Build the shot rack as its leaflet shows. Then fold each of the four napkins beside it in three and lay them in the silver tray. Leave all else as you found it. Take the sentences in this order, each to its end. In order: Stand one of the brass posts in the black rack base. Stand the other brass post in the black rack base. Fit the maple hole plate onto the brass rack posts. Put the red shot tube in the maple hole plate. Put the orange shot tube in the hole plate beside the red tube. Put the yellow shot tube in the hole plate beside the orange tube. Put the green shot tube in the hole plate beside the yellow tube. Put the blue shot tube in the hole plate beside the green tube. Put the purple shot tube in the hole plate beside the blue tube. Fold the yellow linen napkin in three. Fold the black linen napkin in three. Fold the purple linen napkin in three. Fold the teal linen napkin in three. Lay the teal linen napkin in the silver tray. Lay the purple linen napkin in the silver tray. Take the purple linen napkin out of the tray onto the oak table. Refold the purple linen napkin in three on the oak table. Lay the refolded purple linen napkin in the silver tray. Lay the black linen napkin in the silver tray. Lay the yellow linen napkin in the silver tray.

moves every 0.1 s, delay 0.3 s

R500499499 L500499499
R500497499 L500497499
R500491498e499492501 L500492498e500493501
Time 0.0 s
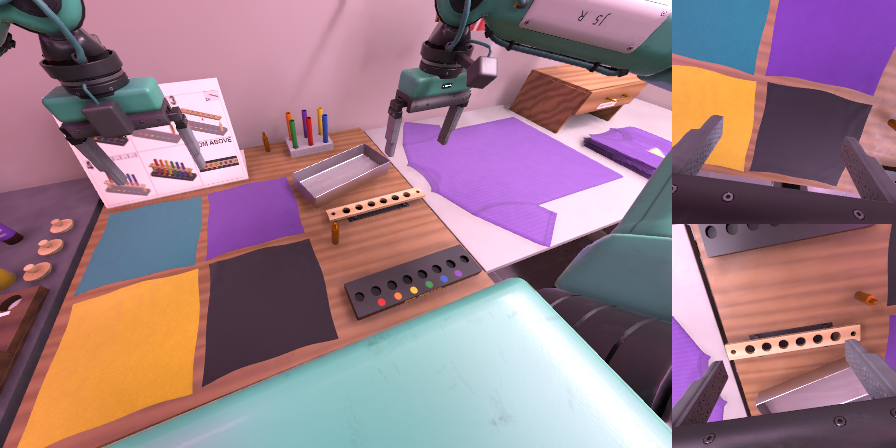C550 R536561350500600500405500468110e621522318 L423560329500600499595500533110e356518266

R499484498e499484501 L500484498e500485501
R499478498e498479501 L499478498e500480501
R500474499e498478501 L499474498e501479501
R500475499e498478501 L500475499e501479501
R500478499e498480501 L500479499e501481502
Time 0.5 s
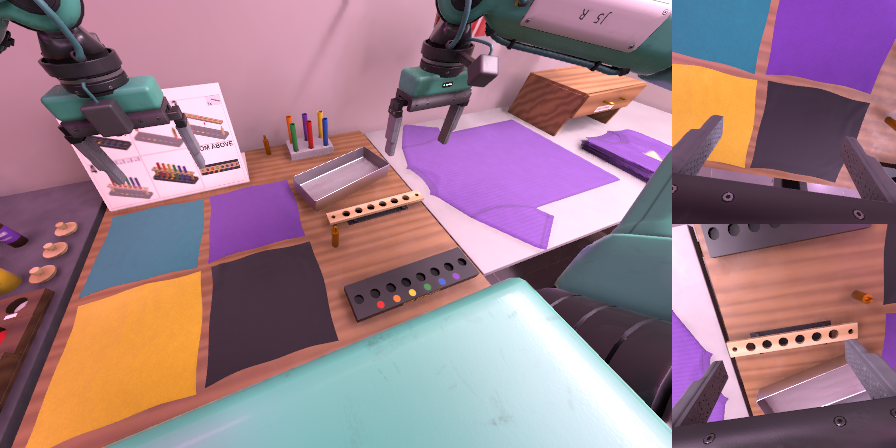C550 R536560350500600500405500468110e622522318 L424560329500600499595500533110e356518266

R500480499e499481502 L500481499e500482502
R499479499e499479502 L500479499e500480501
R499478498e499478501 L500477499e500479501
R500478498e499479501 L500478498e500480501
R500479499e499479501 L500479498e500481501
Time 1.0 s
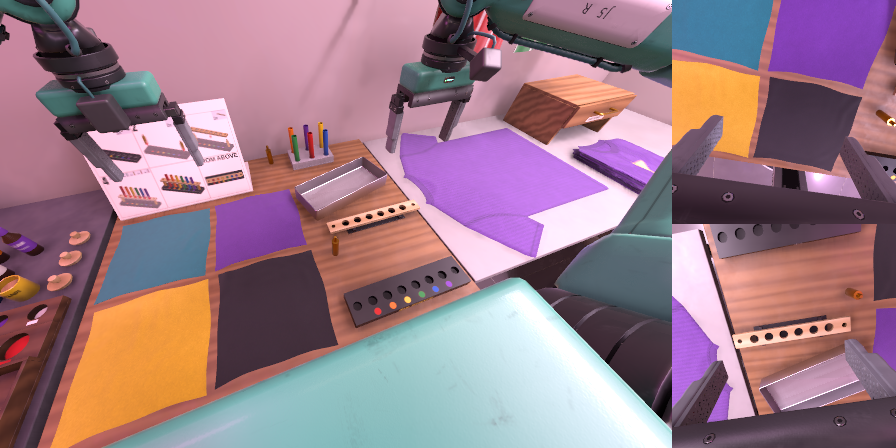C550 R536559350500600500405500467110e621521318 L423558329500600499595500533110e356517266

R500479499e499479501 L499480499e500481501
R500482499e499480501 L499483499e500482501
R500489498e500485502 L500489499e499486501
hold
hold
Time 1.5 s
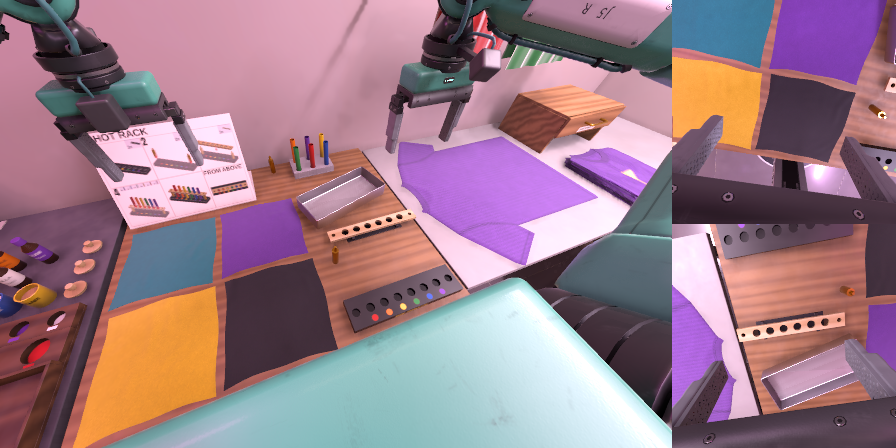C550 R536559350500600500405500467110e621522318 L423558329500600499595500533110e356518266

R499499499
hold
hold
R500498498 B501502502
B502508512
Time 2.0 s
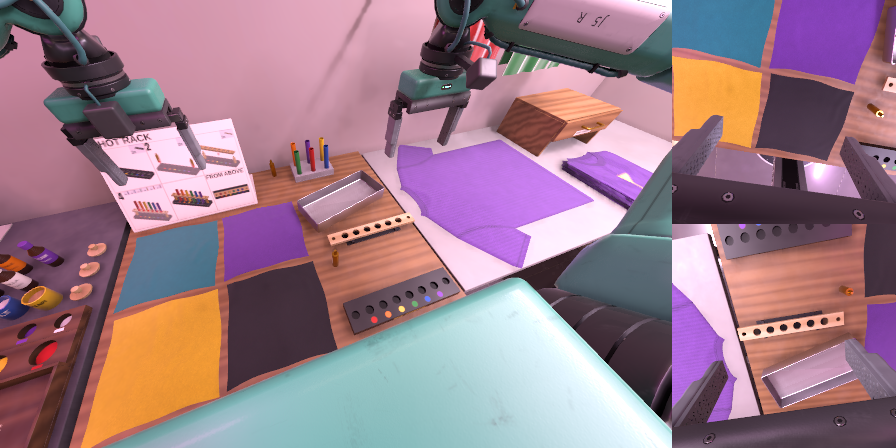C550 R536561350500600500405500467110e622522318 L424560329500600499595500533110e356518266

L498499498 B505518527
B508529542
B510538554
B511544564
B512547569
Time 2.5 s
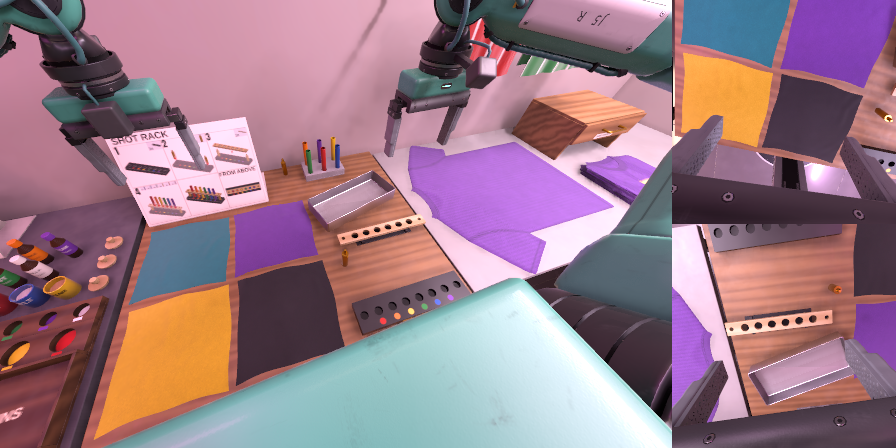C550 R535561350500600500405500467110e622522316 L423560329499600499595501533110e356518268

B512548570
B511546567
B510541561
B509534550
B507525537
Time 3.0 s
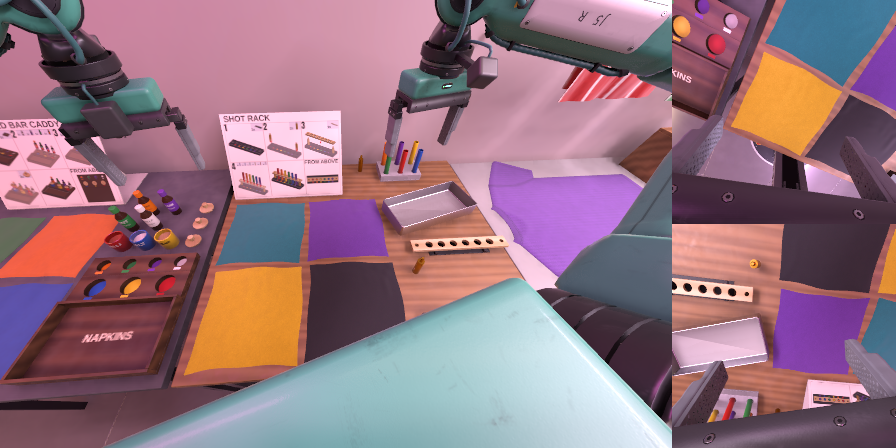C550 R536561350500600500405500467110e622522318 L423560329500600499595500533110e356518265

B504514521
hold
hold
hold
hold
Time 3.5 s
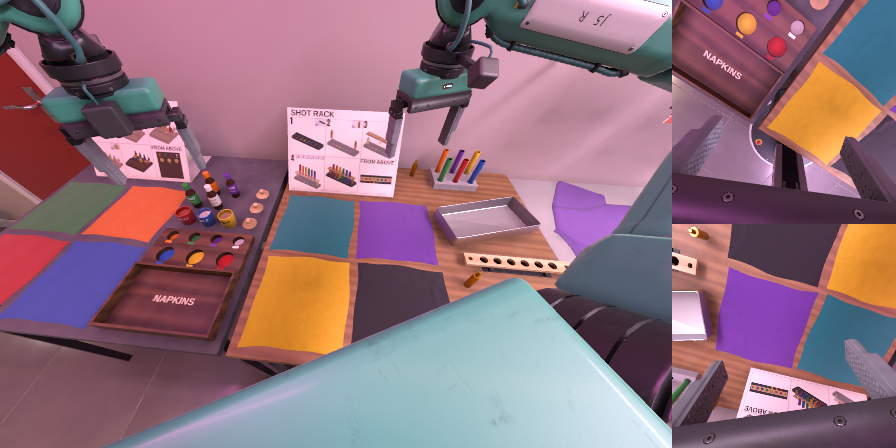C550 R536561350501600500405501467110e624522318 L424560329501600499595500532110e358518266

hold
hold
hold
hold
hold
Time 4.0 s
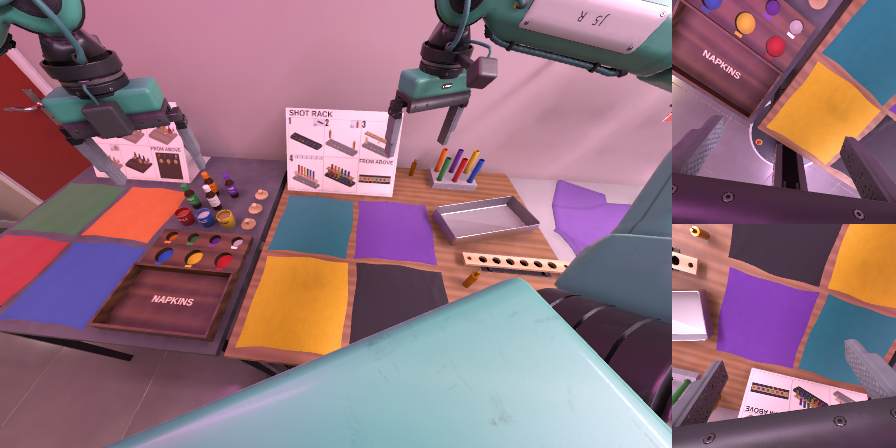C550 R536561350500600500405500467110e622522318 L423560329500600499595500533110e356518266

hold
R502501497499503501460
R505504495499506501460
R510507493498510502460
R514508491497513503466
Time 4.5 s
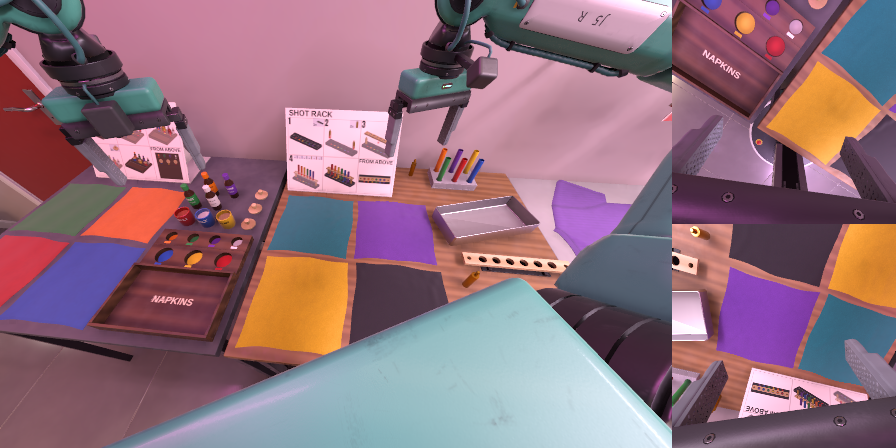C550 R536561350500600500405500468110e622522318 L423560329500600499595500533110e356518266

R516510490496514504500
R516511490496515504500
R516511490496516504500
R515511490496516503500
R515511490496516503500
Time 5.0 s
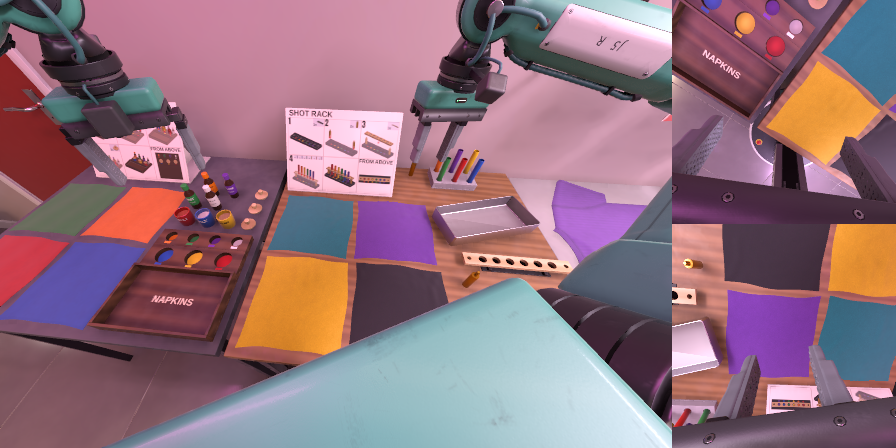C550 R542566346494600495401493489046e628529313 L423560329500600499595500533110e356518266

R515511490496516504500
R516510490496516504500
R516510491496516504500
R516511491496515504500
R515511491496515503500
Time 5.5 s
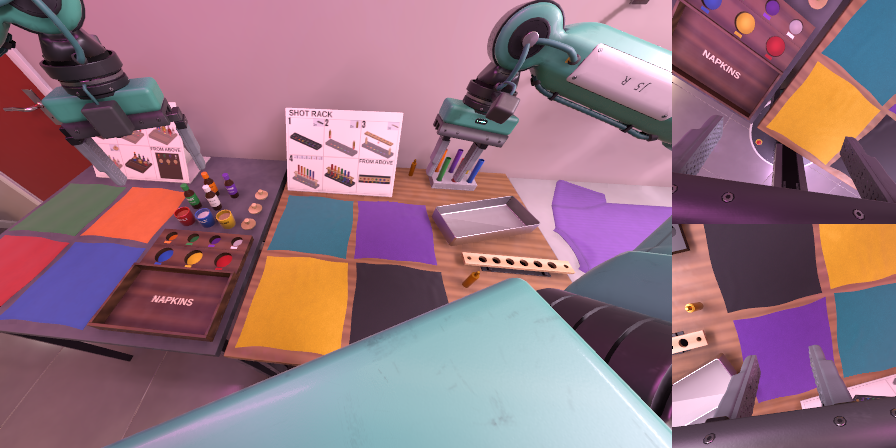C550 R551573342484598491403486520046e638542304 L423560329500600499595500533110e356518266

R515510490496516503500
R515510490496516503500
R516511491497516504500
R516511491497516504500e505530477
R515510491496515504500
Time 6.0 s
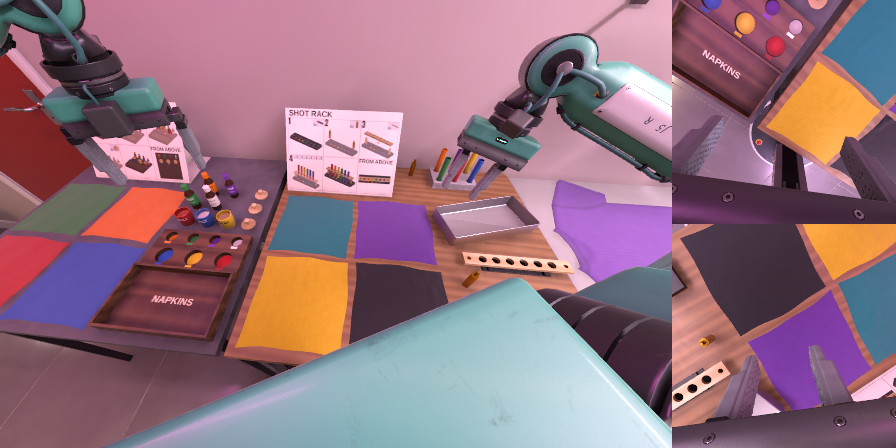C550 R560579337474596490415482549046e644556292 L423560329500600499595500533110e356518266

R515510491496515504500
R515511491496516503500
R516511491496516503500
R516510492496516503500
R515510492496516504500
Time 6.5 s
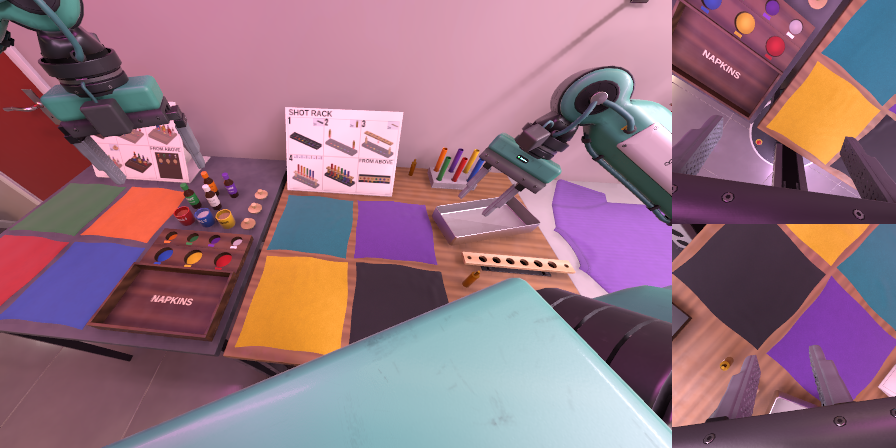C550 R568585333464593493435480573046e647571278 L423559329500600499595500533110e356518266

R515510492496515504500e499516470
R516511492497515503500e498513469
R516511492497516503500e498509467
R516510491496516504500e498506467
R516510492496516504500e497506469
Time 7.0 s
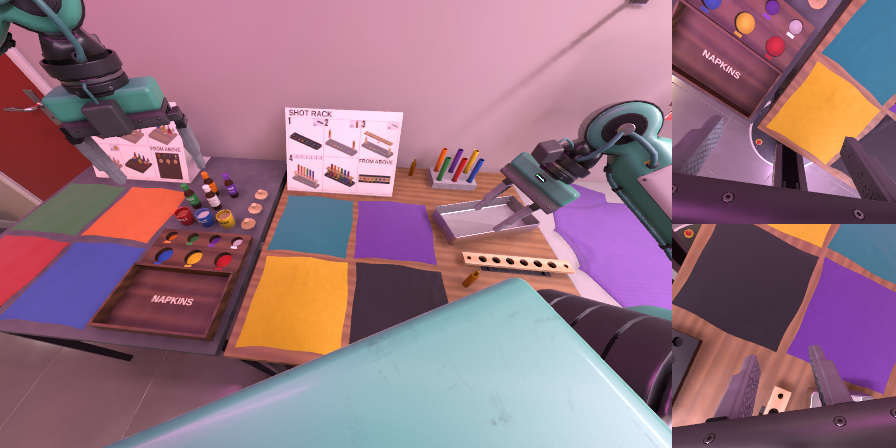C550 R577592329456590498461483590046e647584262 L423560329500600499595500533110e356518266

R516510492496516503500
R516511492496516503500
R516512492496515504500
R516513492497515504500e489514473
R516514492497516504500
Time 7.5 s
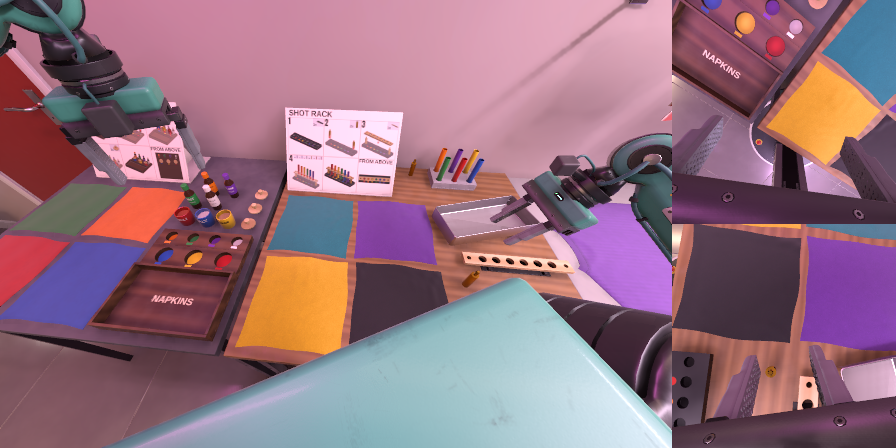C550 R586598325450587506491488599046e645589244 L423560329500600499595500533110e356518266

R515517492496516504500
R515521492496515503500e491500470
R513529492497514503500e491494468
R510535492497513503500e493488469
R504539494498508502500e498481477
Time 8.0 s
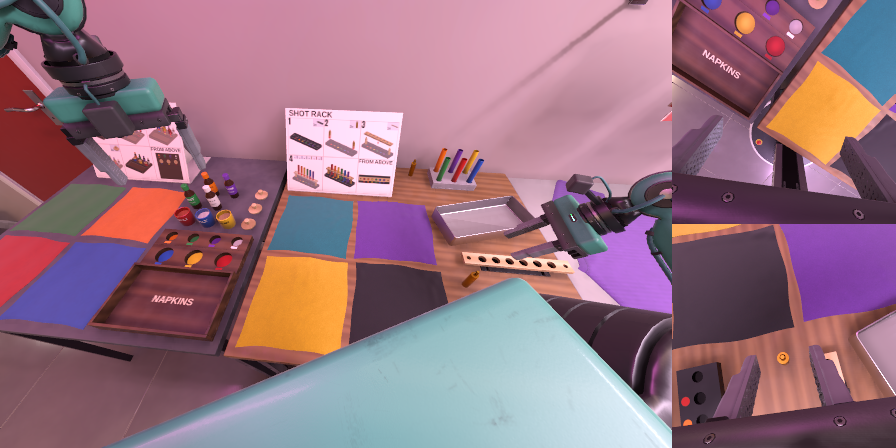C550 R594606321447583514518495598046e639595228 L423560330500600499595500533110e356518266

R498538496e504474487
R496530497e507474495
R498520498e507478499
R499510498e504488500
hold
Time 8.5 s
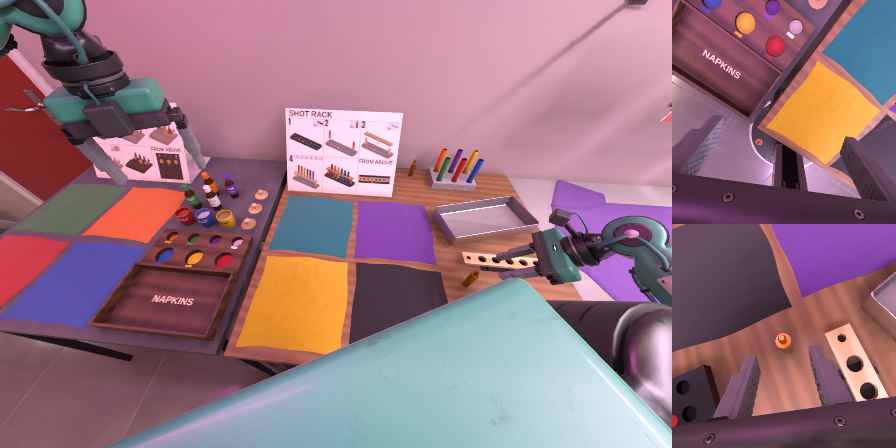C550 R598628318446582520535500594046e636587215 L423560330500600499595500533110e356518266

hold
hold
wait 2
R499498499
R499498498
R499498498
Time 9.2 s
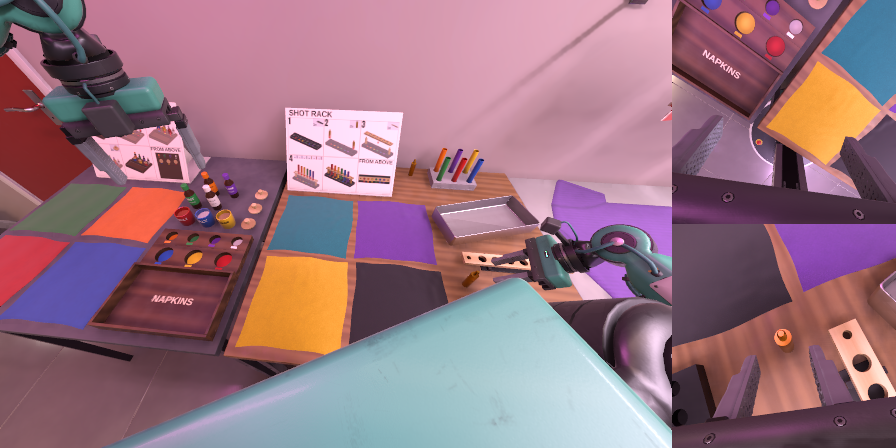C550 R598631318446582520535500594046e638581214 L423560330500600499595500533110e356518266

hold
hold
hold
R497503500500500500490e502497502
R495507500e504492504
R493512501e507486508
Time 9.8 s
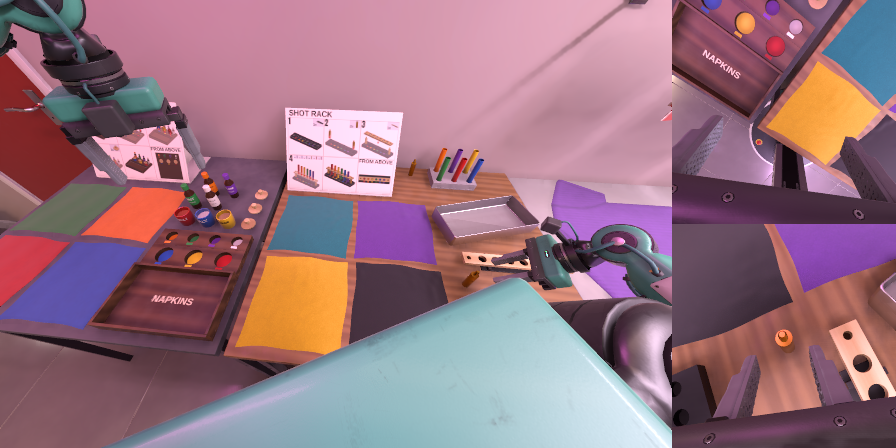C550 R598631318446582520535500594046e638581214 L423560330500600499595500533110e356518266

R490516502e510481512
R488519503e510483516
R488520503e508491514
R489520502e505500512
R490518502
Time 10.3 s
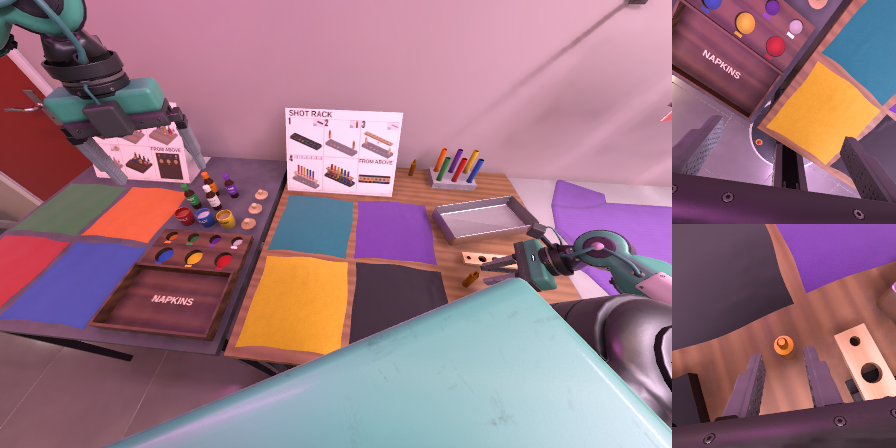C550 R594638319446582520535500594036e641576217 L423560330500600499595500533110e356518266

R492513501
R494509500
hold
hold
R500499499
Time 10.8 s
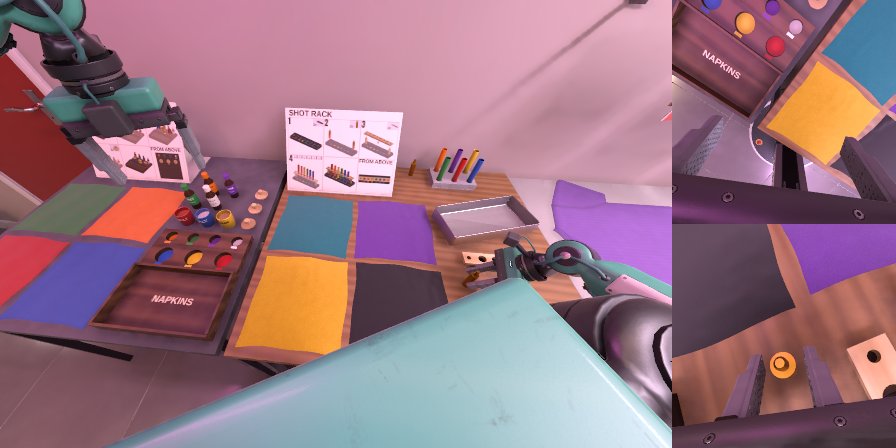C550 R589648320447582520535500594036e644574224 L423560330500600499595500533110e356518266

hold
R499499499500500500464
hold
hold
hold
hold
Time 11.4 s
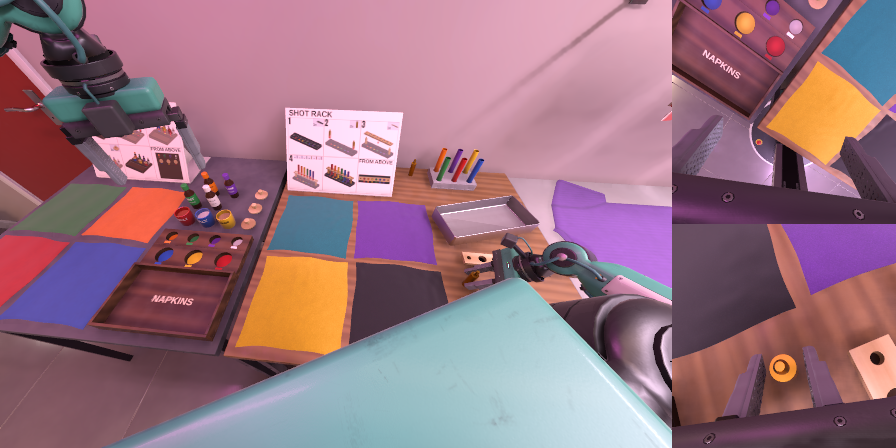C550 R589648321447582520535500594036e644575225 L423560330500600499595500533110e356518266

hold
R500492499
R500485499
R499476496e498497490
R500471491e496494485
R500476479e495481480
R501485469e494467475
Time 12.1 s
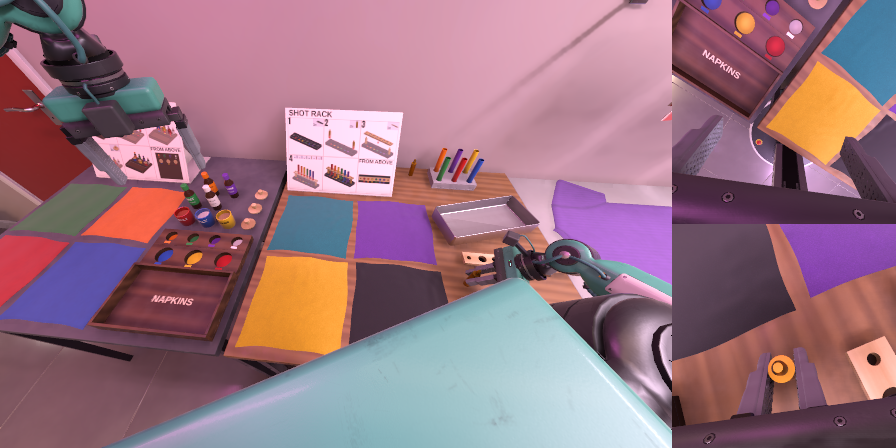C550 R589645321447582520535500594019e644573224 L423560330500600499595500533110e356518266

R501493463e492459473
R502497462e490457474 Le500500500
R502499461e488457478
R502499461e486457479
R502499461e484459481
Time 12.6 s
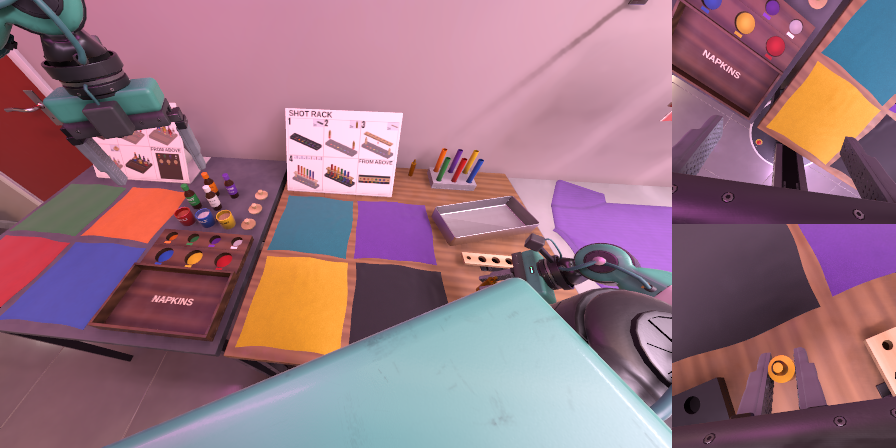C550 R589636309447582520535500594019e640561212 L423560330500600499595500533110e355518266

R502499462e485454490
R502501464e490446504
R501504467500501500500e493451513
R500506474e496467513
R499506483e499483510
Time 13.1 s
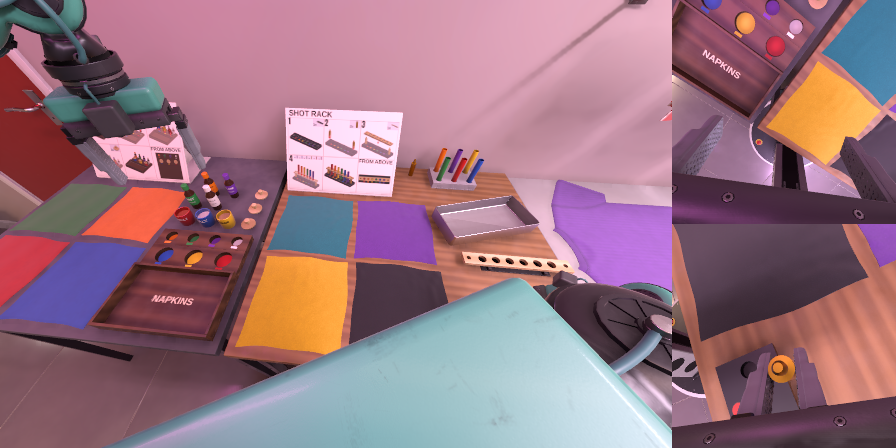C549 R590636288446582520535500594019e632537202 L423560330500600499595500533110e356518267

R499504491e501493507
hold
hold
hold
R498499499e502498506
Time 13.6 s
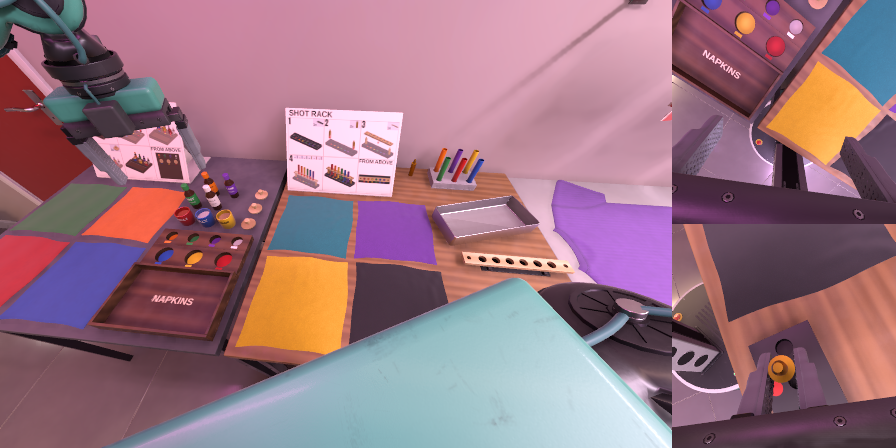C550 R590639276447582521536500593019e630522207 L423560330500600499595500533110e356518266

R495500500e505496512
R492502502e508496517
R490503502e508498520
R489503502e508498522
R489503502e509497523
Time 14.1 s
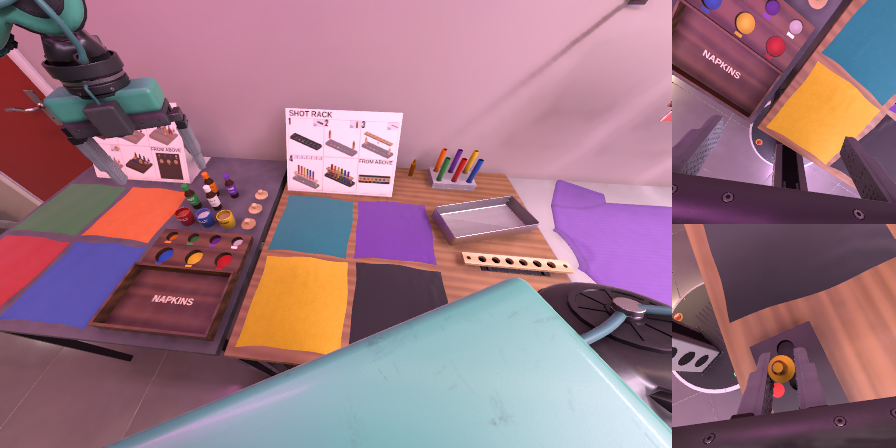C549 R589639277447582521536500593019e632521210 L423560330500600499595500533110e356518267

R491502501e507498521
R494501500e505497516
R497500500
hold
hold
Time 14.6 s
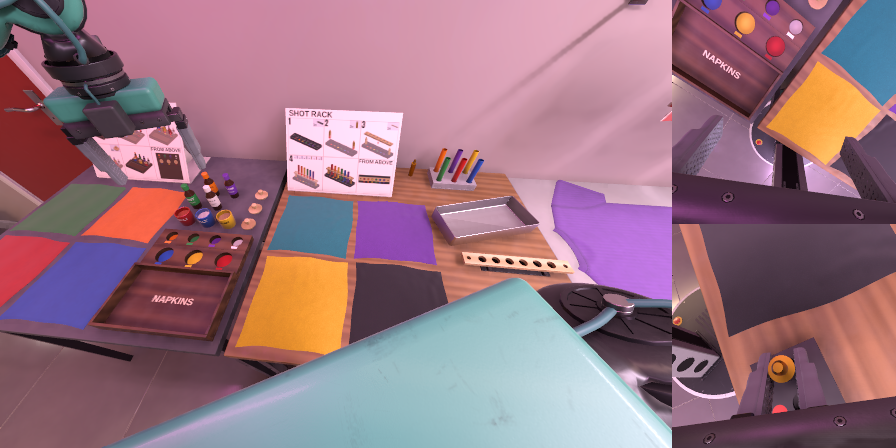C550 R583642278447582520536500593019e636519221 L423560330500600499595500533110e356518266

R500499499
R500500499
R500501499
R500502499
R500502499
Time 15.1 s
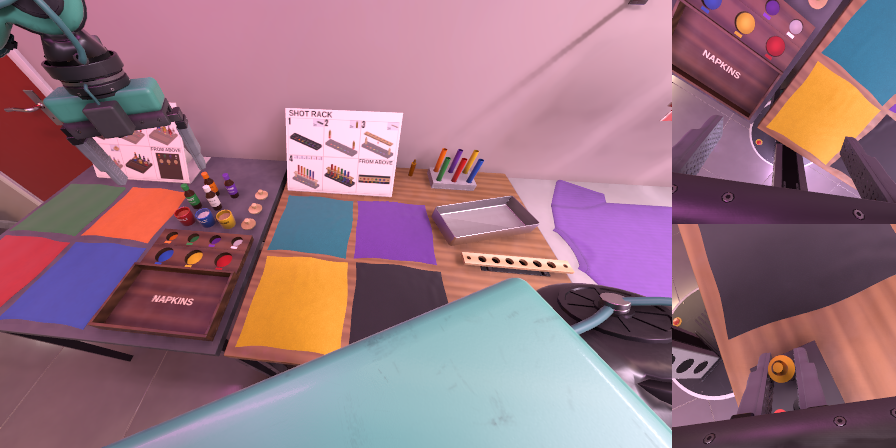C550 R583642279447582521536500593019e637519223 L423560330500600499595500533110e356518266

R500502499
R500503499
R499503499
hold
hold
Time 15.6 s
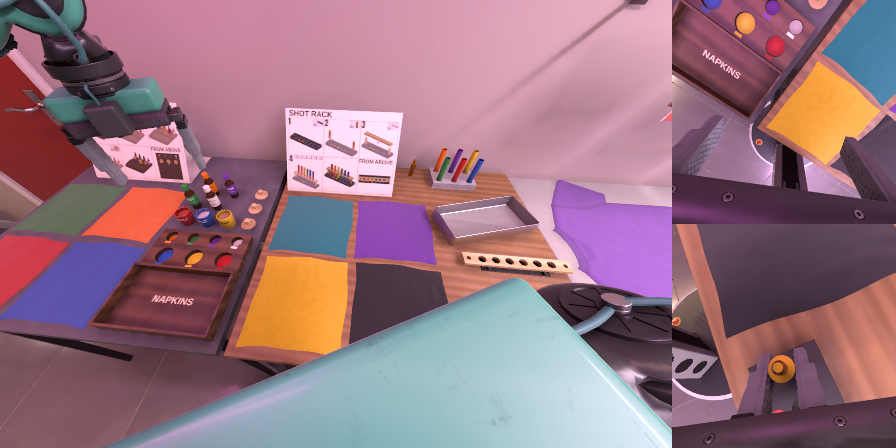C550 R583643279447582521536500593019e638520224 L423560330500600499595500533110e356518266

R500499499
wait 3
R499500498
R499502498
R500502499
R500502499
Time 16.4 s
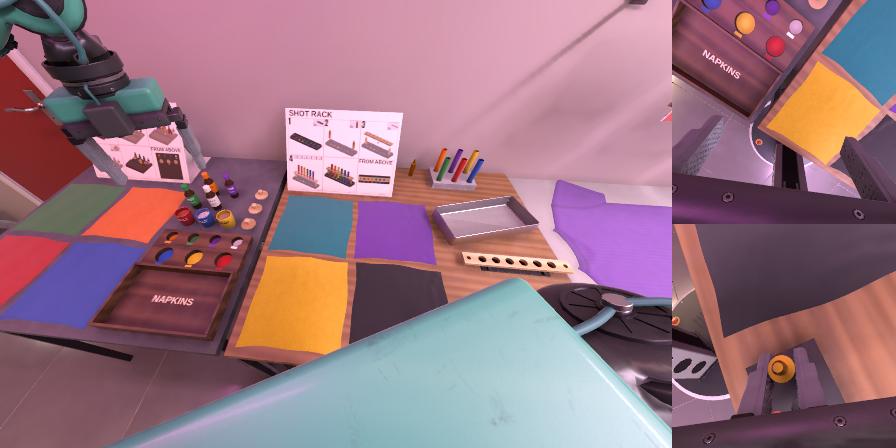C550 R583645279447582521536500593019e639521225 L423560330500600499595500533110e356518266

R500502499
R500502499
R500503499
hold
hold
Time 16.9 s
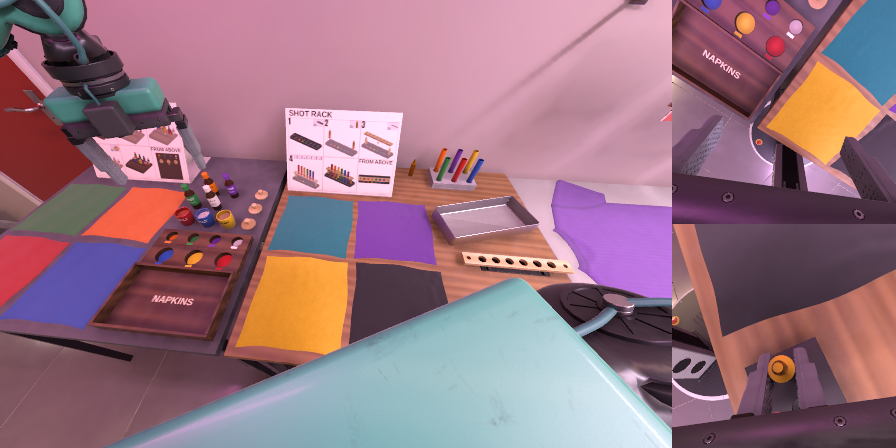C550 R583646279447582521536500593019e640522225 L423560330500600499595500533110e356518266

R500505499
R500507499
R500508499
R500509499
hold
hold
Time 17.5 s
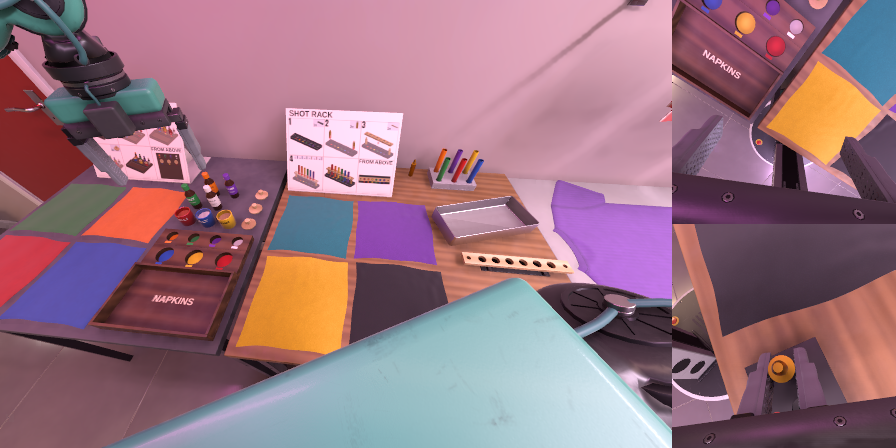C549 R583646279446582521536499593019e640523225 L423560330500600499595500533110e356518267

R500507499
R500504499
R500501499
R499499499
R499497499
R500496499
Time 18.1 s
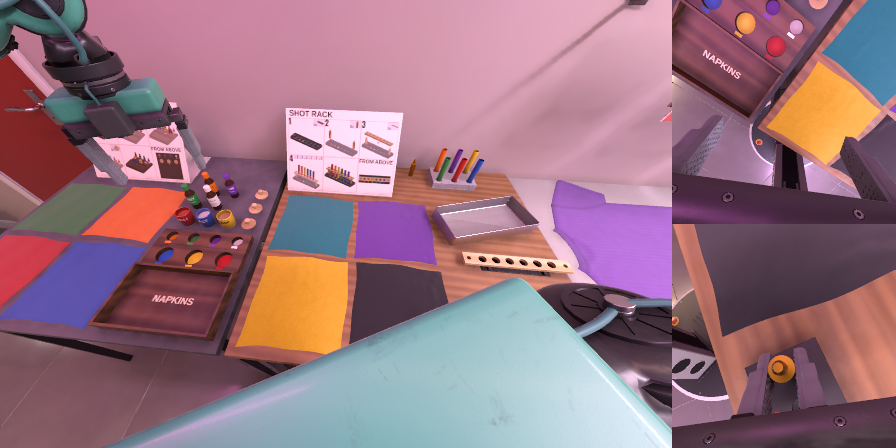C549 R583646279446582521536500593019e640523225 L423560330500600499595500533110e356518267

R500496499
R499496499
hold
hold
hold
